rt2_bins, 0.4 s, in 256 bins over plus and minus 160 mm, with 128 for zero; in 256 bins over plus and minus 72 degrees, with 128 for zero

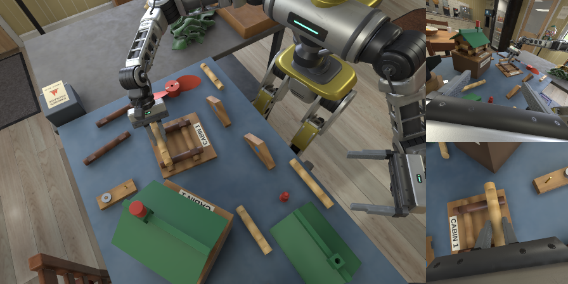R 543 -164 72, 18 48 -86, 94 -35 -1, 23. L 335 321 242, 57 -79 -23, -82 -58 -1, 110. Base. Camera 673 261 771, -31 -37 -88, -72 69 -4

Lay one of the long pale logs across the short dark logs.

0 128 128 112 128 128 128 255 128 128 128 128 128 128 0 128 128 128
